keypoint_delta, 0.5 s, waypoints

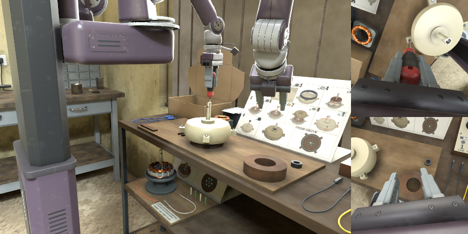R 268 132 703, 31 76 57, 89 -2 -46, 46. L 146 121 1052, 0 100 0, -57 0 -82, 32. Base. Camera 352, 0 24 97, 100 -1 0

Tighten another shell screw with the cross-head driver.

R500500501501500499501500499 L497503499487500553511500449 B501501500
